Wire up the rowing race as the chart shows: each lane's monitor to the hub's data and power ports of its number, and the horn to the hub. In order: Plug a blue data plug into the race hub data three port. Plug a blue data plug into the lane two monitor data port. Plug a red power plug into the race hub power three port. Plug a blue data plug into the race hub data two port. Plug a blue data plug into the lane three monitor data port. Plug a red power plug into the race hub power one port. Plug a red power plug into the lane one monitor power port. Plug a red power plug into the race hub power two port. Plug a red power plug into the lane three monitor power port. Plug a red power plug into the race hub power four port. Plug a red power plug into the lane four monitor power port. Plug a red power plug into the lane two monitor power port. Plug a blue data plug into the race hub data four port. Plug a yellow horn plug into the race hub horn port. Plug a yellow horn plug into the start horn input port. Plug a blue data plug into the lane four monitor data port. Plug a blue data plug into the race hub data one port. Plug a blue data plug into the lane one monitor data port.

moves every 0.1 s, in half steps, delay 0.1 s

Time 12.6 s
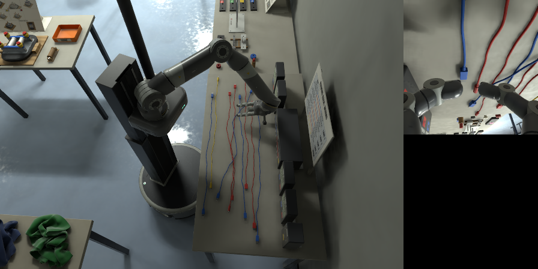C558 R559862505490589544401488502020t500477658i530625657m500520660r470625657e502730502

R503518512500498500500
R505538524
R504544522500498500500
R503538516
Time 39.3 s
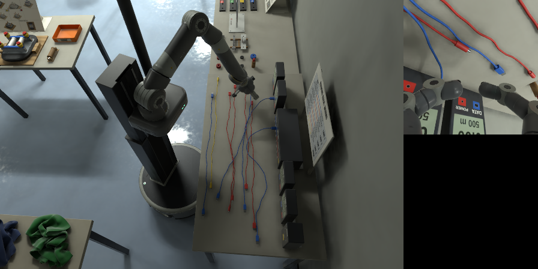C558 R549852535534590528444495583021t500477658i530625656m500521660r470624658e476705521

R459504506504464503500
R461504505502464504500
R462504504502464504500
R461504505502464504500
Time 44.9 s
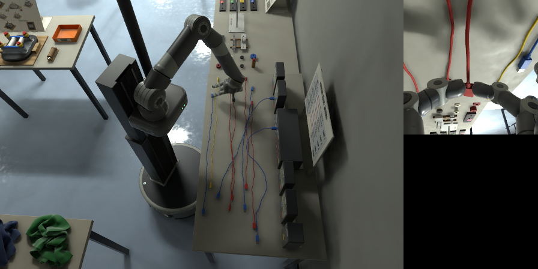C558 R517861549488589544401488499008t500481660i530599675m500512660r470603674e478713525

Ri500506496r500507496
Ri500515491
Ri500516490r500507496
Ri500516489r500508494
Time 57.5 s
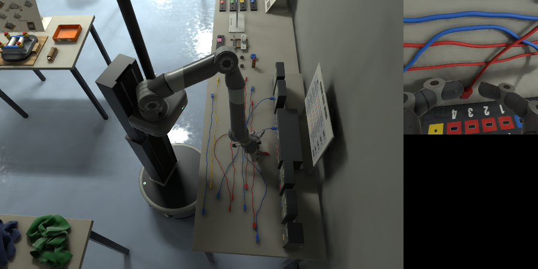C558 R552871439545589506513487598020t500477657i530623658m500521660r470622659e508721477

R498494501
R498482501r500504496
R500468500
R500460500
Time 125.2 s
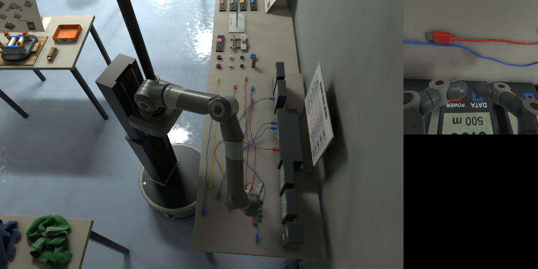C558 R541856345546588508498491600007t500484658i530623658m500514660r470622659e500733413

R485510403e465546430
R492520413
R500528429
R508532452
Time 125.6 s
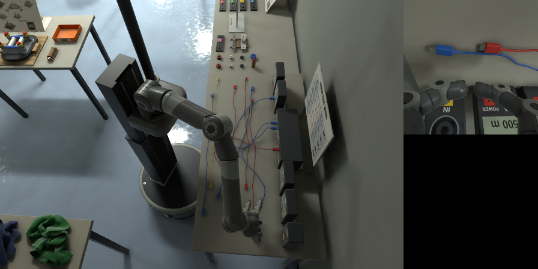C558 R539859324547588509497491600007t500484658i530623658m500514660r470622659e492745398

R511530473
R508516489
hold
hold
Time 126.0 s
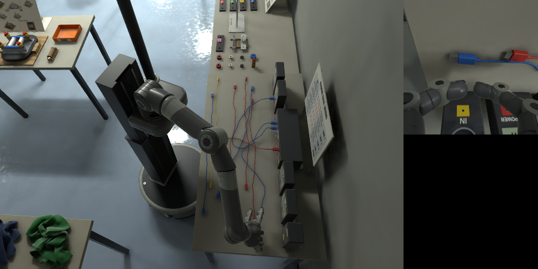C558 R540864319547588509497491600007t500484658i530623658m500514660r470622659e490751395

hold
R512518503
R522536505498500501500
R516542506
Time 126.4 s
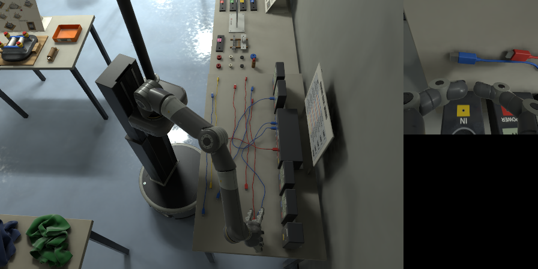C558 R541865319547588508497492600007t500484658i530623658m500514660r470622659e490752395

R505534502
R496524500
R489512501
R477504502
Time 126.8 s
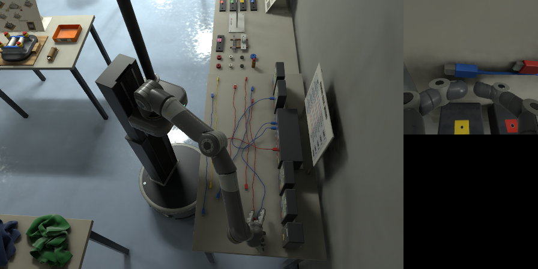C558 R543873320546588508497492600007t500484658i530623658m500514660r470622659e489759395

R462500504
R456500505
R458498504
R475488503
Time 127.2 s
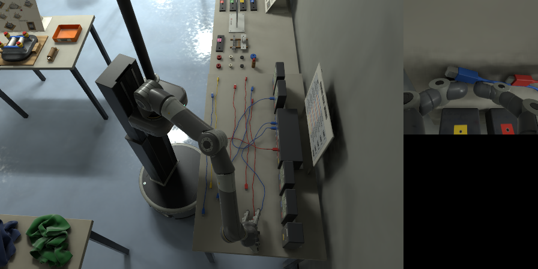C558 R536874321547588508498493600007t500484658i530623658m500514660r470622659e489756395

R492476502
R500458500
R499448498
R500464500
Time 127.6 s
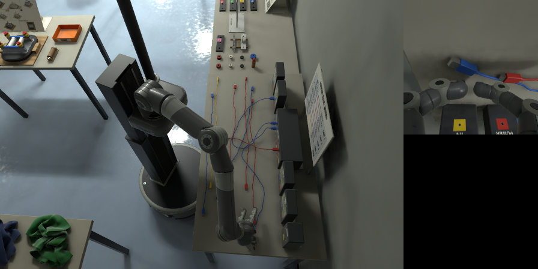C558 R532868321547588508497493600007t500484658i530623658m500514660r470622659e490750395

R501488502
hold
hold
R498480501500508500500t500496500m500504500
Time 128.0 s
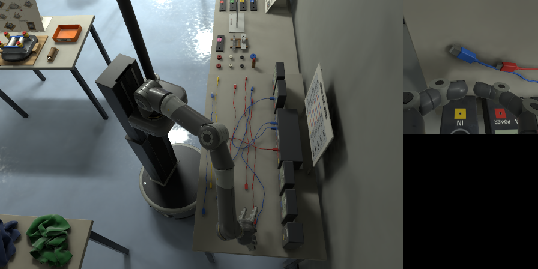C558 R532863321547588508497493600007t500484658i530623658m500514660r470622659e491746396

R499460503500518500500t500493500m500507500
R501466506501526502500
R498484505503534501500
R500496504503536501500
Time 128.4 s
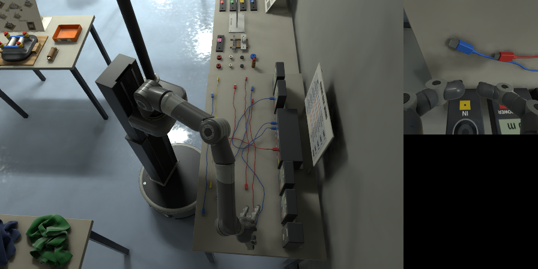C558 R532858321547588502510492599017t500479658i530623658m500519660r470622659e493739400

R498502505501536502500e523488535
R498504505500536500500
R498504505500536500500
R498502505501536502500
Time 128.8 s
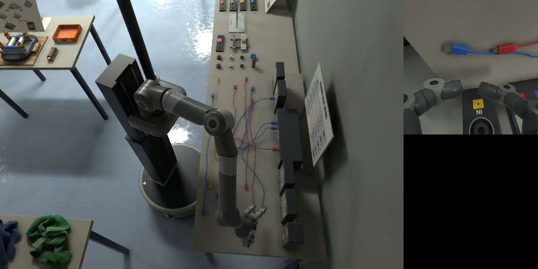C558 R532858322546588488541491591021t500477658i530623658m500521660r470622659e498735408

R500502504501536502500
R501502506500536500500
R499504507500536500500
R500504504500536500500
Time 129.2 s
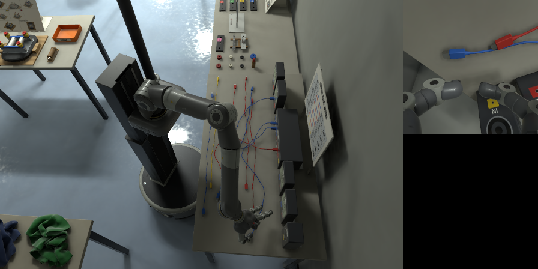C558 R532858323541588477565490576021t500477658i530623658m500521660r470622659e502733415

R501504506501534502500
R500502504501536502500e516502534
R500502504500536500500
R499504507500536500500
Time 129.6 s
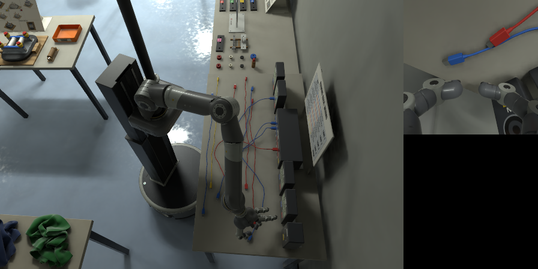C558 R531859324534589468581490557021t500477658i530623658m500521660r470622659e504733420

R500504504500536500500
R500502504500536500500
R498502505500536500500
R498502505500536500500
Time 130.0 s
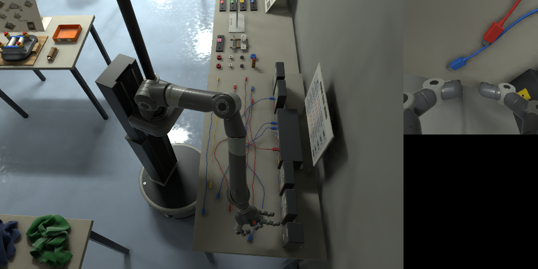C558 R531860325523589460595489529021t500477658i530623658m500521660r470622659e507733427

R500504504501536502500e515522533
R500504504501536502500
R500504504500536500500
R497502504499536498500
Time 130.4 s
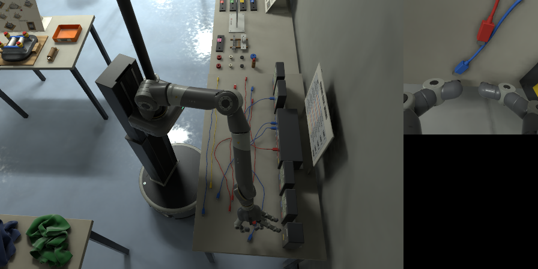C558 R530861326511589456599489502021t500477658i530623658m500521660r470622659e510739434

R495502504500536500500
R497504504502536499500
R498504505500536500500
R502504504500534500500
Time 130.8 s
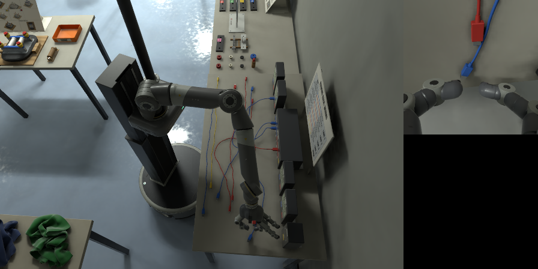C558 R529861327499589455596488474021t500477658i530623658m500521660r470622659e513748440

R504502503500530500500
R504502500499524498500
R504502500499518498500
R503502501500510500500
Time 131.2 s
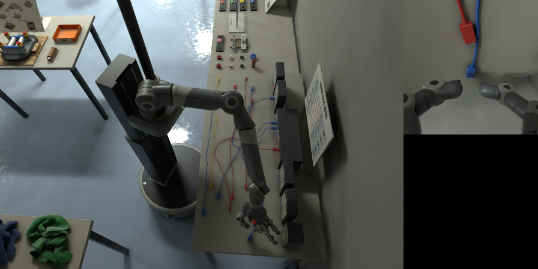C558 R530862327490589456588487455021t500477658i530623658m500521660r470622659e513754442

hold
hold
hold
R501520488
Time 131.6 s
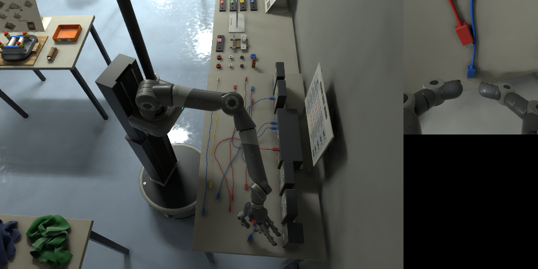C558 R530862327489589456587488452021t500477658i530623658m500521660r470622659e513755442

R503538479
R501544478500502500500
R501538484
R501530493
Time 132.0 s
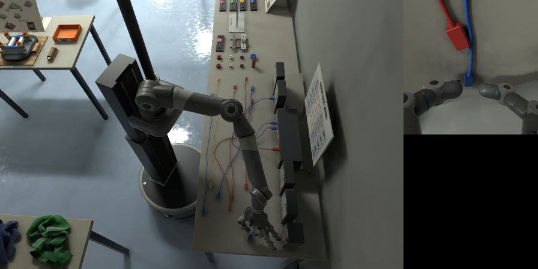C558 R531871323488589456586488451021t500477658i530623658m500521660r470622659e511763436

R501522497
R500514500
R500508500
hold
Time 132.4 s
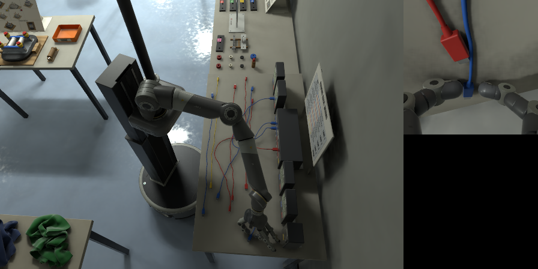C558 R531874323488589456586488451021t500477658i530623658m500521660r470622659e510765435

hold
R501502502
R501500502
R501502502
R500504500
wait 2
R501502502
R501500502
R500502500
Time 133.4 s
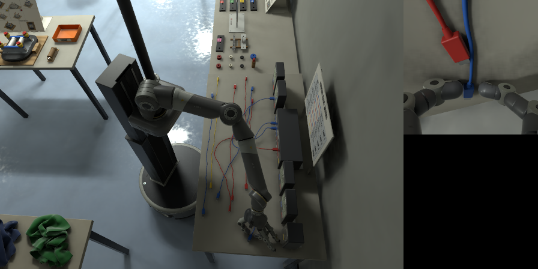C558 R531874323488589456587488451020t500477657i530623658m500521660r470622659e510765435

R500504500
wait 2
Rt500505501m500495500r500502498
hold
Rm500495500
Rt500503500m500495500r500503497
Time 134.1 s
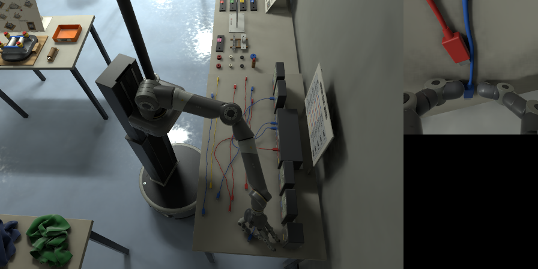C558 R531874323488589456587488451013t500481657i530623658m500517660r470621660e510765435

Rt500503500m500495500
Rm500495500
Rt500498500m500499499
Rt500505497i500499501m500489493r500502498
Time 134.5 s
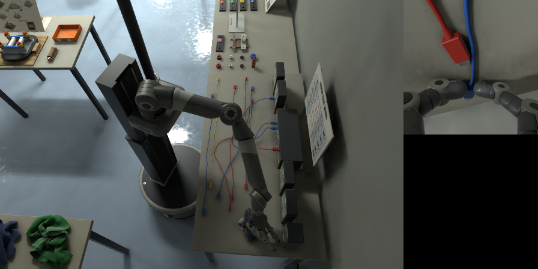C558 R531874323488589456587488451008t500483658i530623658m500514661r470621660e510765435

Rt500511493i500496504m500480486r500498501
Rt500516490i500492507m500473481r500495504
R500498500i500491507r500493505
R500492500t500517490i500492506m500472481r500495504
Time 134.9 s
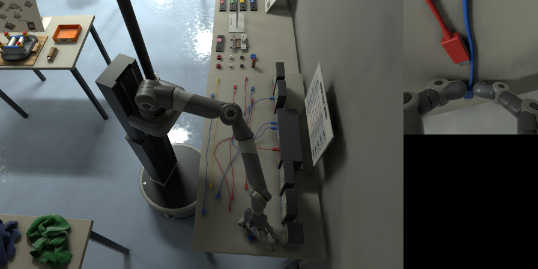C558 R531874323488589456586488451007t500482658i530617664m500513660r470613667e511765435

R500478500i500492506m500474483r500496502
R500462500t500514492i500492505m500479488r500498502
R500454500t500511493i500492505m500485491r500497502
R499450498t500509494m500487493
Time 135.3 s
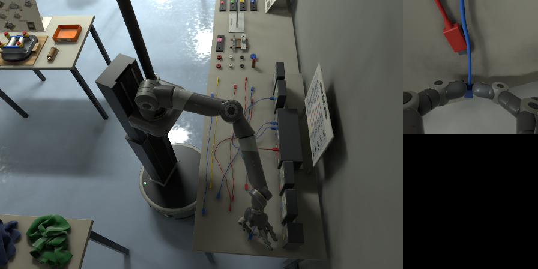C558 R531867323489589456587487452007t500482659i530607671m500512660r470606671e512760437

R497460499i500494503r500501500
R500480500
Ri500495503r500501499
Ri500495502
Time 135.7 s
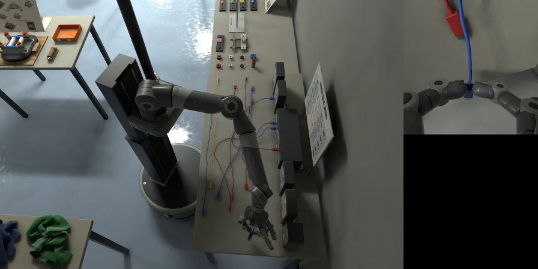C558 R531862323489589456587487451007t500482658i530601673m500512660r470606672e512756438

hold
Ri500514491r500507496
Rr500507496
Ri500516490
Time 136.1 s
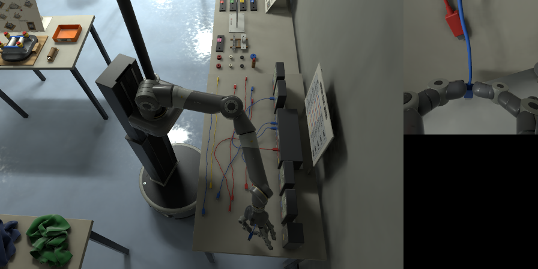C558 R531862323488589456586487451007t500482658i530608669m500512660r470607671e512756438

Ri500515488r500506496
Ri500513490r500509494
Rr500509493
Ri500505496
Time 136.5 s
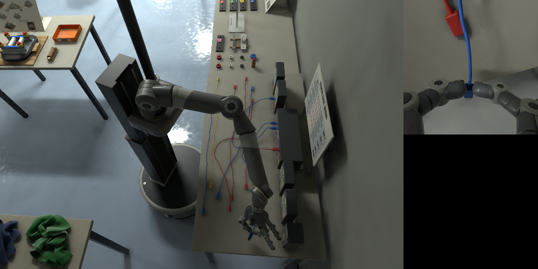C558 R531862323488589456586487451007t500482658i530625656m500512660r470615665e512756438

hold
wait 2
R495492509501490502500
R491484519501480502500
R493480532502474499500
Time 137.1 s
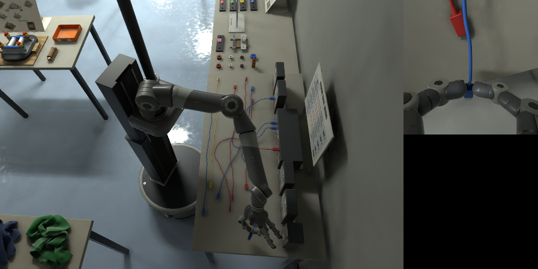C558 R530860325491589456590488458007t500482658i530626656m500512660r470615665e513753440

R494482538502468499500
R498486543501466502500
R502490546499466503500
R505492548501464502500e491432509
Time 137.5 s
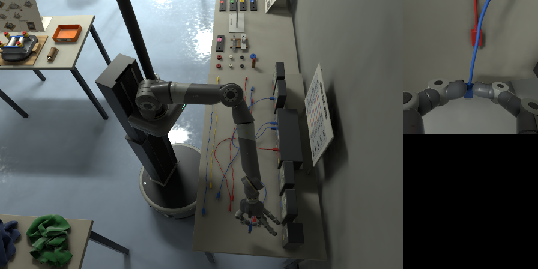C558 R530857334502589455598489483007t500482658i530626656m500512661r470615665e513739446

R505494548501464502500
R504494547501466502500
R503496549501466502500e489452505
R505498548501464502500e493468514
